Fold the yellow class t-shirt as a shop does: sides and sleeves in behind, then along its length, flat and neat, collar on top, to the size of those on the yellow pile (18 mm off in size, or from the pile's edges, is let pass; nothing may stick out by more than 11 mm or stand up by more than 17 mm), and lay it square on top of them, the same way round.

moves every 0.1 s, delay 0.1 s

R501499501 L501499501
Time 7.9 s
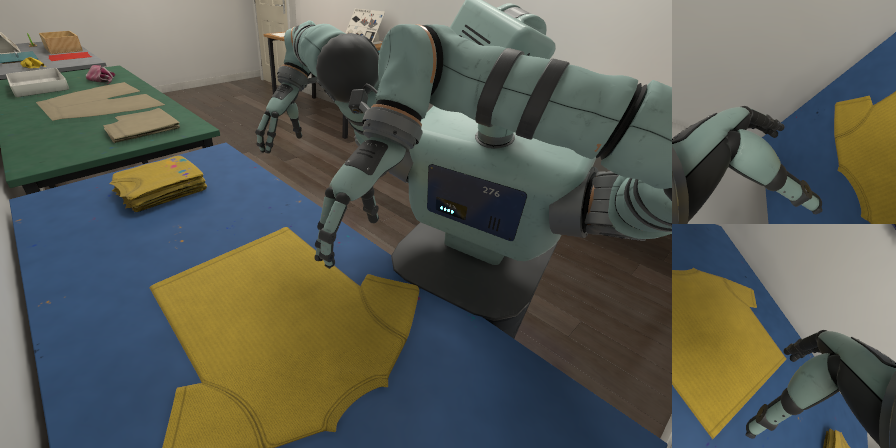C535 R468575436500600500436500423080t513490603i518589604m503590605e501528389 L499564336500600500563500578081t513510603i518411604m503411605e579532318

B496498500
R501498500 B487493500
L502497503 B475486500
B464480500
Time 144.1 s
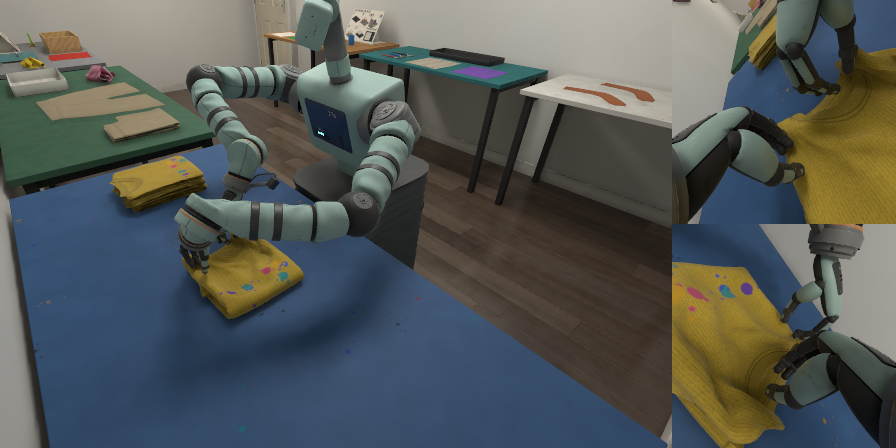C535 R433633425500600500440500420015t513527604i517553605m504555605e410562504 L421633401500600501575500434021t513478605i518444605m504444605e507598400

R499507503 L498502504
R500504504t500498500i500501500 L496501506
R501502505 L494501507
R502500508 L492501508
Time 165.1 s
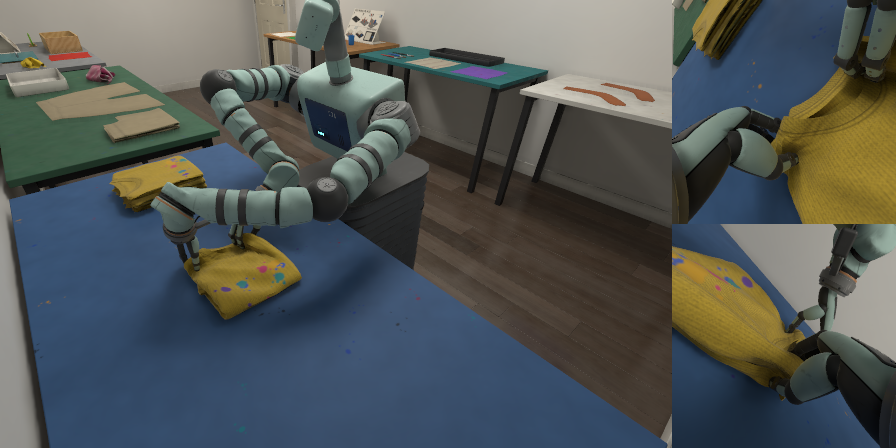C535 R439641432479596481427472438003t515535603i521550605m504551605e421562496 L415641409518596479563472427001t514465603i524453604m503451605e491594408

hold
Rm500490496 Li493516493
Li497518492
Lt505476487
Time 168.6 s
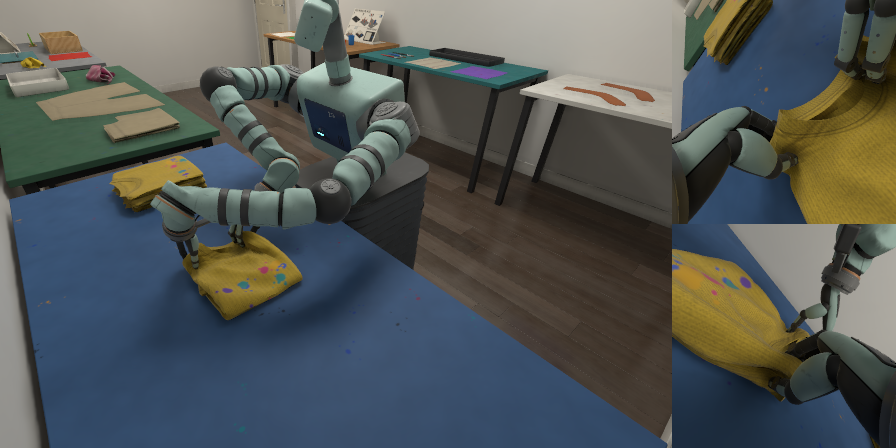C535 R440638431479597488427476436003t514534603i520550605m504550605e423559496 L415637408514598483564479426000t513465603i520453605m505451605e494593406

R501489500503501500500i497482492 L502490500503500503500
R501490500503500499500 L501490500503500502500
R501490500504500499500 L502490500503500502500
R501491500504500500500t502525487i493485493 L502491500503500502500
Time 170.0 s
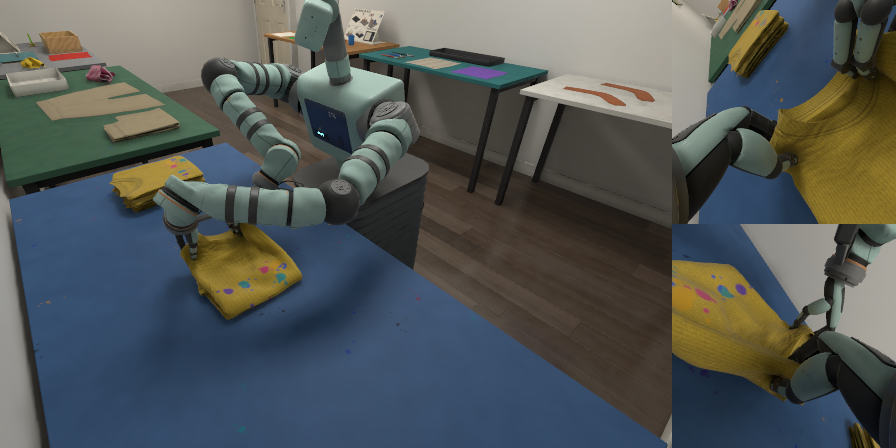C535 R441631430480598498426483435002t512534603i514549604m503549605e424555496 L416630407507599492565489425000t512465603i520453605m505451605e497592404

R502489500 L502490500
R502487500 L502488500501500501500
R502488500500500501500 L502488500
R503487500501500501500 L503487499501500501500
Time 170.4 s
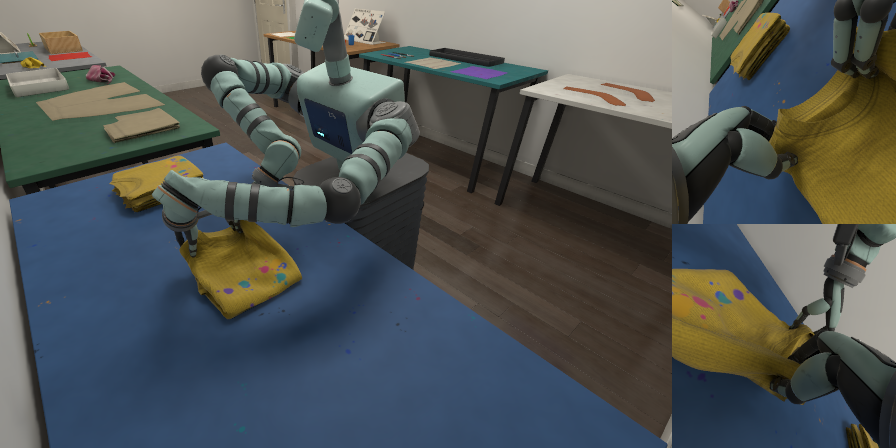C535 R441627429480598498426483435002t512534603i514549604m503549605e425552496 L417627407506600493565491425000t512465603i520453605m505451605e498591403

R503486500 L503486499501500501500
R503485500 L502485499501500501500
R503484500500500501500 L502484499501500501500
R503484500501500501500 L503483499501500501500
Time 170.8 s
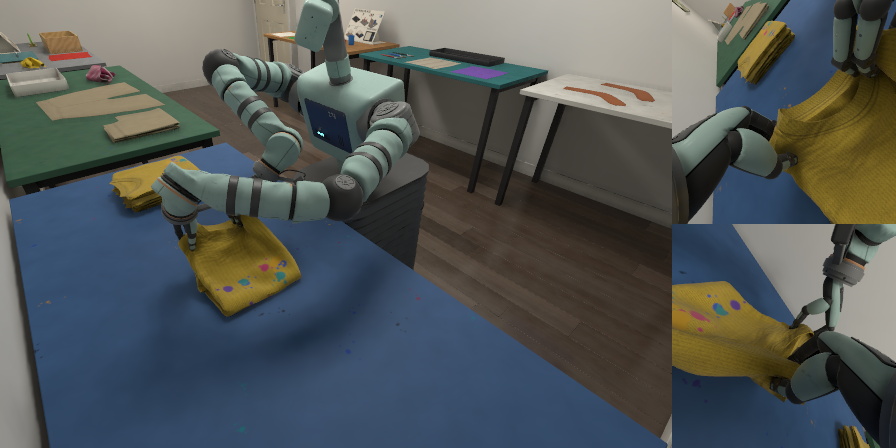C535 R442621429479598499426483435002t512534603i514550604m503549605e426549497 L417621406504600494565493424000t512464603i520453605m505451605e499588402

R503483499 L504482499502501501500
R503481499 L503482499
R504481499501500501500 L503481499501500501500
R504480500 L503480499502499501500
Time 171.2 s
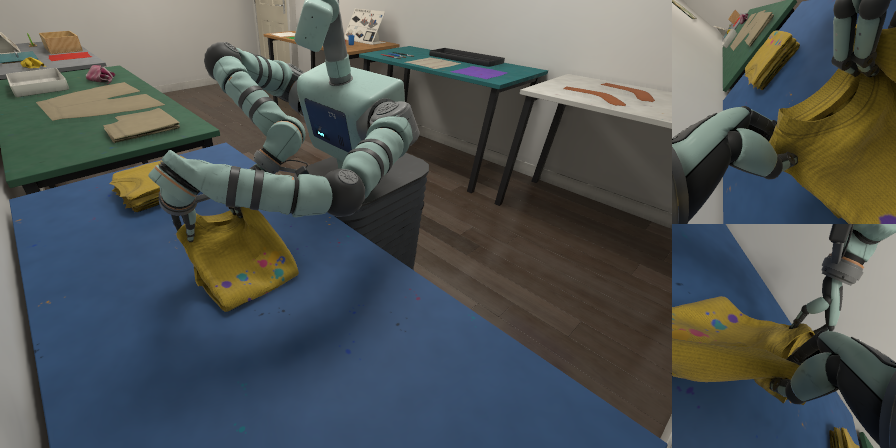C535 R444614428478598500426483435002t512534603i514550604m503549605e428545498 L419614405503600496565495424000t513464603i520453605m505451605e500585401

R504480500 L504480499502500501500
R503480499 L504480499501500502500
R503480499501501501500 L503480499501500502500
R504480500 L503480499502500501500
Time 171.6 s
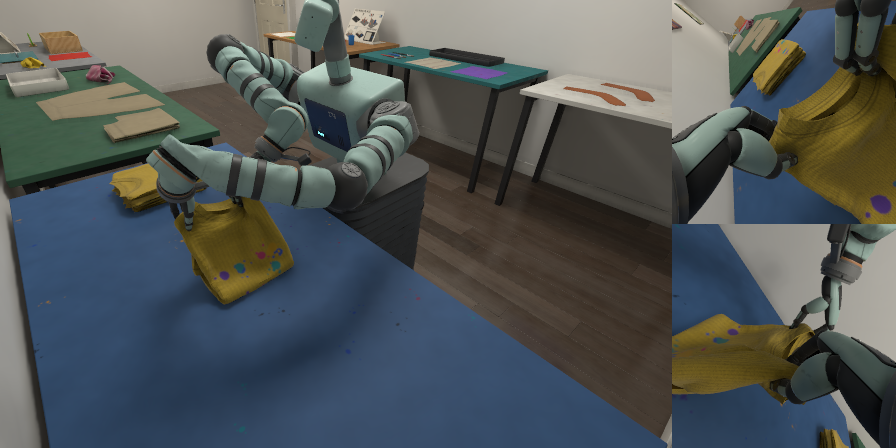C535 R445606427477597501426483435002t512534603i514550605m503549605e431541499 L420605403500600499565499424000t513464603i520453605m505451605e501581400

R504480500 L503480499
R504480500 L503480499501500501500
R503480500501500501500 L503481500501500501500
R503482500 L503481500502500501500
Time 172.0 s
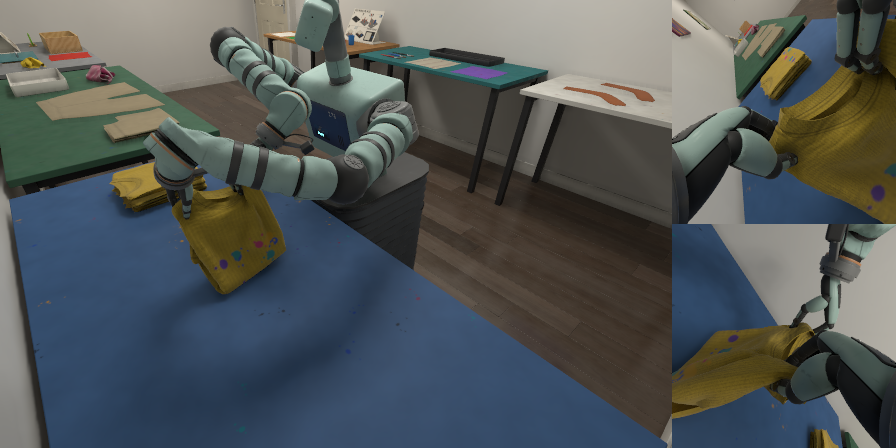C535 R447598426476597502426483435002t512534603i514550605m503549605e432538499 L421598402499600501565501424000t513464603i520453605m505451605e501578400

R504482500 L503482499
R503483500 L503483500501500501500
R502484501501500501500 L503484500501500501500
R502485501 L503485500501500501500
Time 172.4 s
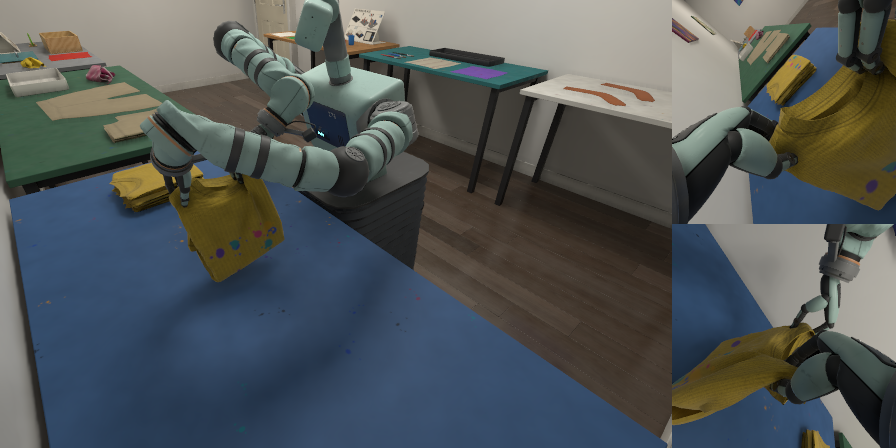C535 R448590425475597503426484435002t512534603i514550605m503549605e435534500 L422590402498600504565504424000t513464603i520453605m505451605e501573400

R503487501 L502486501
R503488501 L502488501501500501500
R502489501 L502490501
R501493501 L501493501
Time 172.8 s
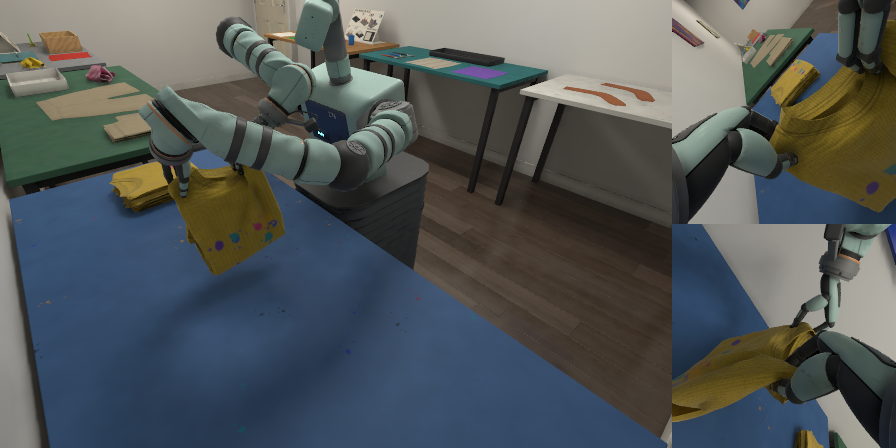C535 R449585425475597504426484434002t512534603i514550605m503549605e437532501 L423585401496600505565507424000t513464603i520453605m505451605e501571400

hold
hold
hold
hold
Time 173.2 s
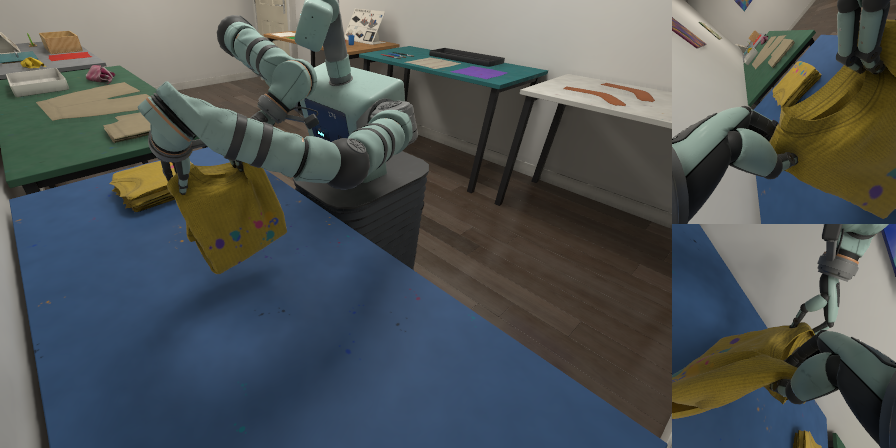C535 R449584425475597504426484434002t512534603i514550605m503549605e437532501 L423584401496600505565507424000t513464603i520453605m505451605e501570401

hold
hold
hold
hold
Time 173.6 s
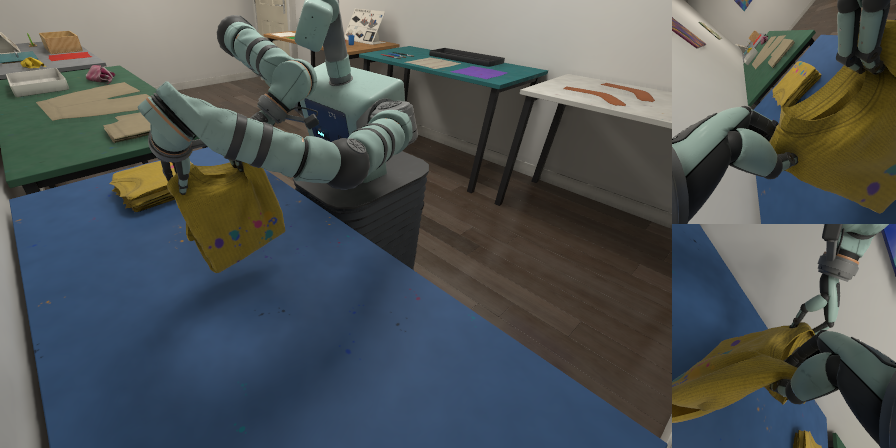C535 R449584425475597504426484434002t512534603i514550605m503549605e437532501 L423584401496600505565507424000t513464603i520453605m505451605e501570401

hold
hold
hold
hold
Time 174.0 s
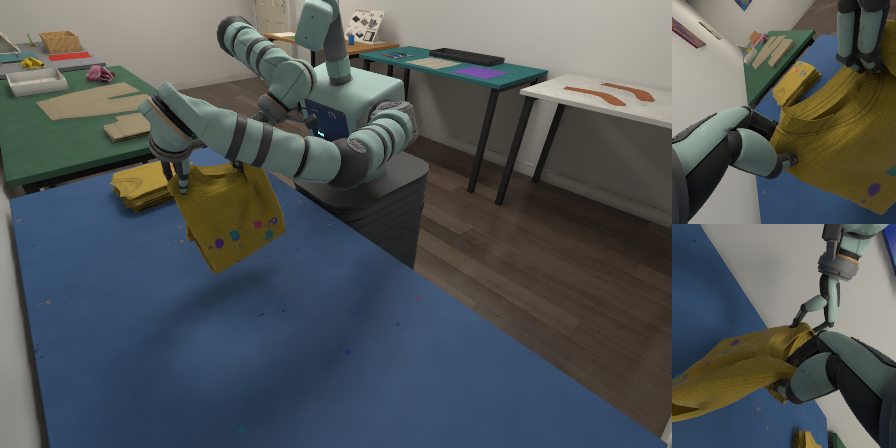C535 R449584425475597504426484434002t512534603i514550605m503549605e437532501 L423584401496600505565507424000t513464603i520453605m505451605e501570401

hold
hold
hold
hold
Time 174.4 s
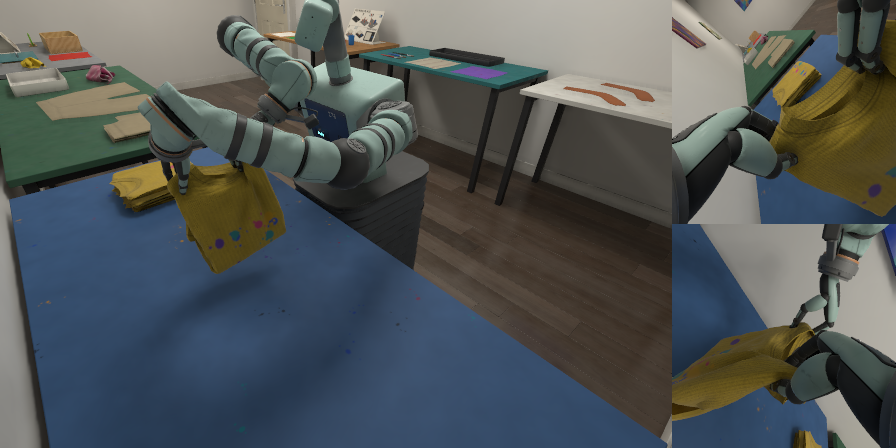C535 R449584425475597504426484434002t512534603i514550605m503549605e437532501 L423584401496600505565507424000t513464603i520453605m505451605e501571401

hold
hold
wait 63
R498498505501497501500 L501497503500498500500
R497497508501495501500 L501497504500496500500
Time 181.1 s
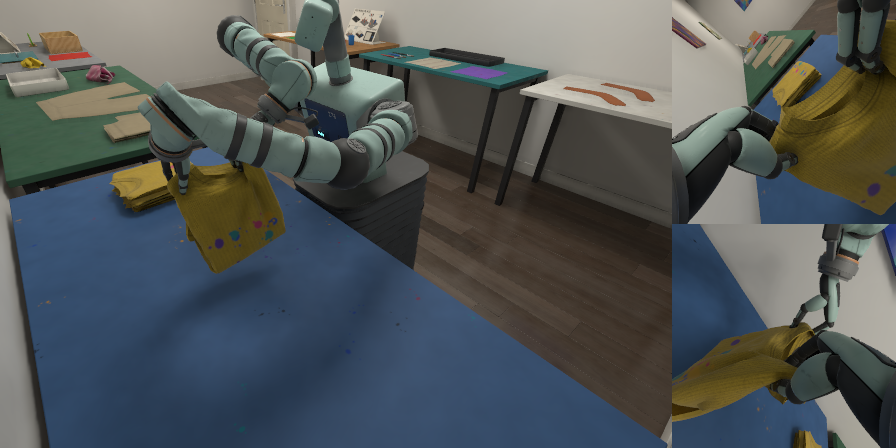C535 R449584425474596504428484433002t512534603i514550605m503549605e436532501 L423584401496600505566507425000t513464603i520453605m505451605e501571400

R496496510501495501500 L500496505500494500500
R495496510501494501500 L501496505500494501500
R495496511501493501500 L501496505500494501500
R495496511501493500500 L501496505500493500500
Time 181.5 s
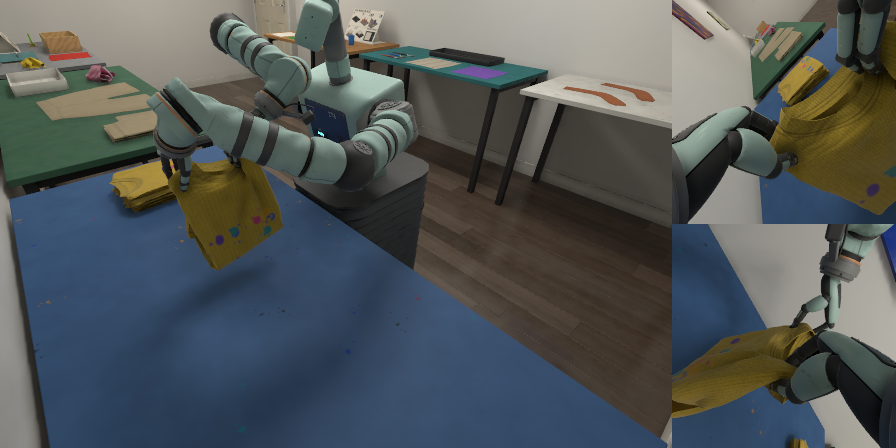C535 R446583429472596503435483426002t512534603i514550605m503549605e430531505 L423583403495600505572507431000t512464603i520453605m505451605e504571399

R494497511501493501500 L501495505500492500500
R493497512501493501500 L501495506500492500500
R493496513501492501500 L502495507500492500500
R493496513502491501500 L502496507500491500500
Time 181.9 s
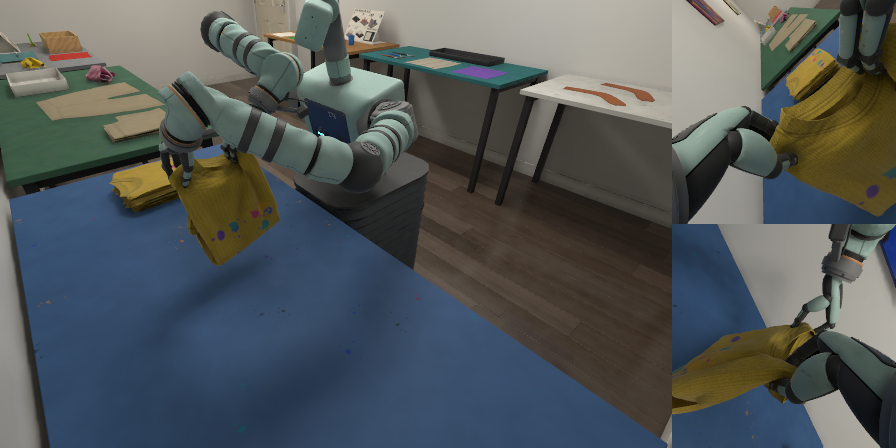C535 R444583433471596501442484420002t512534603i514550605m503549605e425531509 L423582404495600504579507439000t512464603i520453605m505451605e507571398

R492496514502491502500 L502496508500491500500
R492495514501491502500 L502495508500491500500e508495498
R491496514501490501500 L502495508500490500500
R491496514501490501500 L502494509500490500500
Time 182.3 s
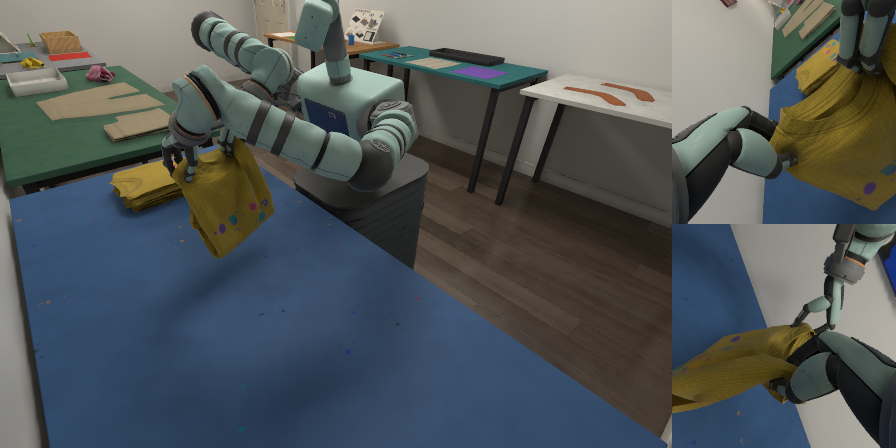C535 R440581439468595498457484411002t513534603i514550605m503549605e415532517 L424581407494600503588507453000t512464603i520453605m505451605e512569396

R490496515501490502500 L502495510500490500500
R490496515501489502500 L502495509500489500500
R490496515501489502500 L503495510500489500500
R489496515501489502500 L503495511500489500500
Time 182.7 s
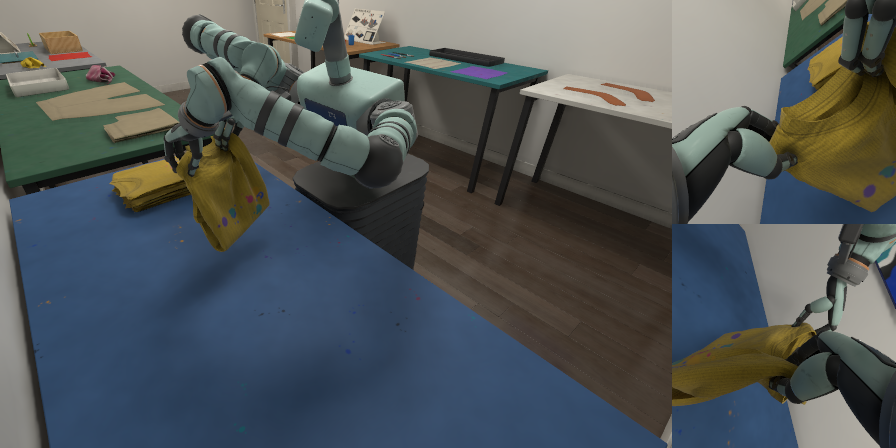C535 R435580445466594494473484405002t514535603i513550605m503549605e406535525 L425579411494600502595506469000t512464603i520453605m505451605e516567396

R489496515501489502500 L503495512500488501500
R489496515501488502500 L503495512500488500500
R489496515501488502500 L503495512500489500500
R488497515500489502500 L502495512500489500500
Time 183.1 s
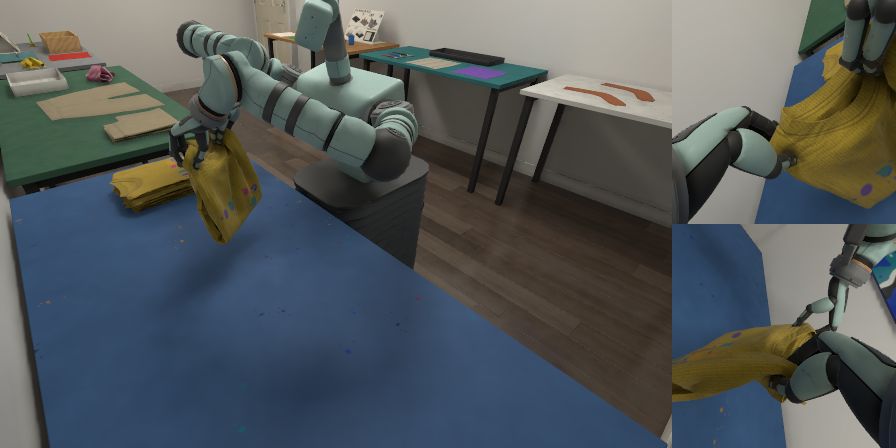C535 R430579451464593489491485402002t514535603i513550605m503548605e398540535 L426578416493600501599507486000t512464603i520453605m505451605e518563396

R488497514500489502500 L503495513500488500500
R488496514500488502500 L503495514500488500500
R489496514500488502500 L503496514500489500500
R489497513500489502500 L503496514500489500500
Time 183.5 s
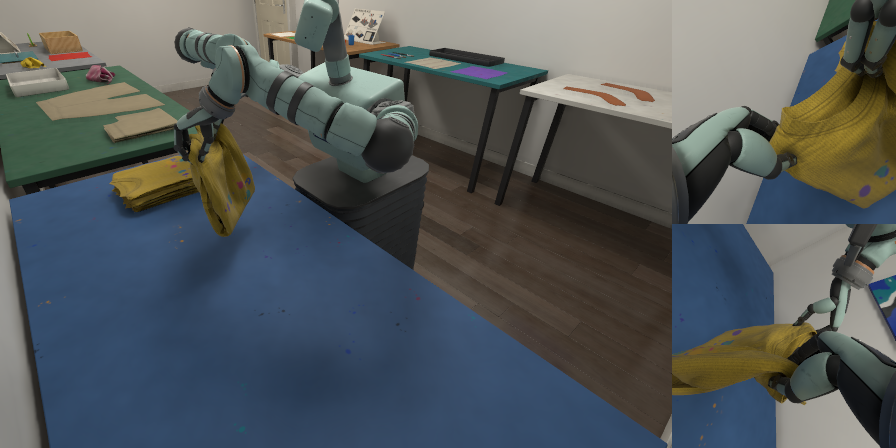C535 R424578456464592482510485402001t515535603i513551605m503548605e393546546 L427577421493600500600507504000t511464603i520454604m505451605e519559396

R489497513500489502500t502525487 L503496514500488500500
R489497513500489502500 L503496514500488500500
R490497512500489502500i503480491 L503495515500489500500
R490497511500489502500 L503495515500490500500
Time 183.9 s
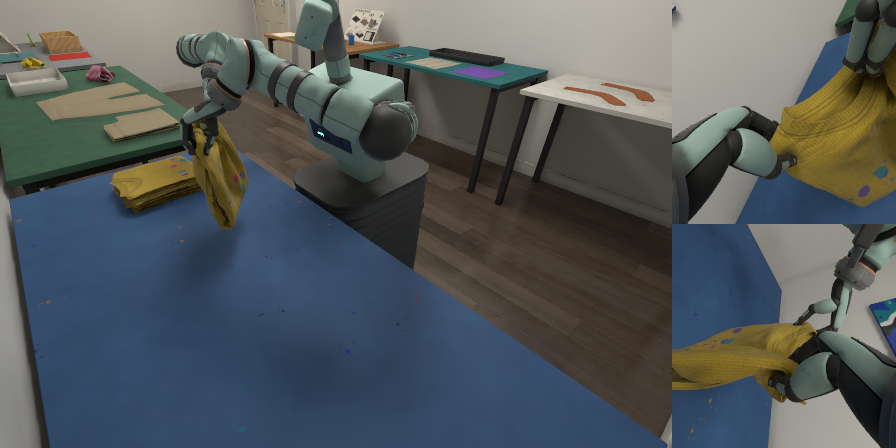C535 R419577461465590476527485405001t516536603i515551605m503548605e390551556 L428575427493600499597507522000t511464603i520454604m505451605e517554398

R490497511500489502500i502479491 L503496515500490500500
R491497511499490502500m501490495 L503496514500489500500
R491497510499490502500 L503497514500490500500
R491498510500490502500 L503497515500491500500
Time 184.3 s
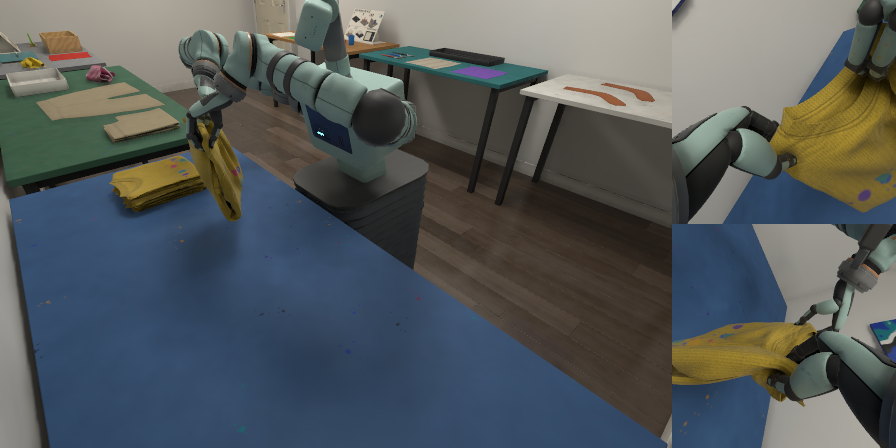C535 R416577465466589470541485410001t517536603i515551605m504547604e388554562 L429575432493600497593507536000t511464603i520454604m505451605e515550400

R492498509500491502500m500491496 L503497514500491500500
R492497508499491501500 L503497513500491500500
R493497508499491501500 L502497513500491500500m499511495
R494498508500492501500 L502497513500492500500
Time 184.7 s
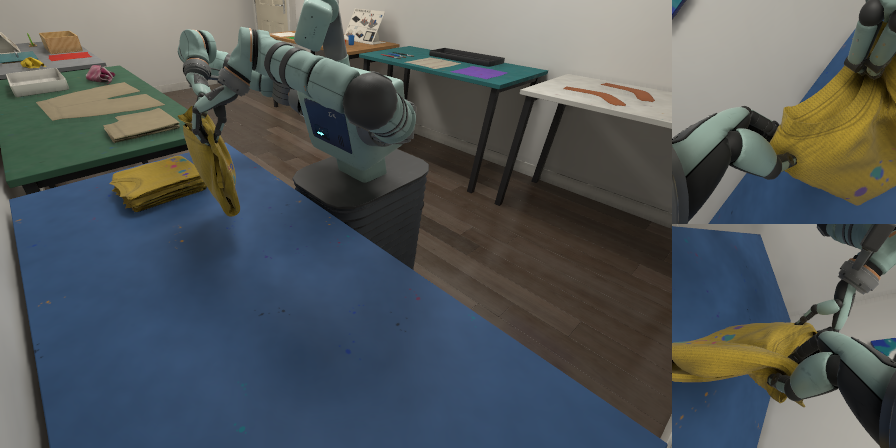C535 R411576469469588464555486418000t517536603i514551605m503547605e388558570 L430574439494600496586507550000t511464603i520454604m504451605e510542405

R494498507500493501500 L502497512500493500500
R494498506499493501500 L502496511500493500500t506475487
R495498506499493501500 L502497511500493500500
R495498506499494501500 L502497509500494500500
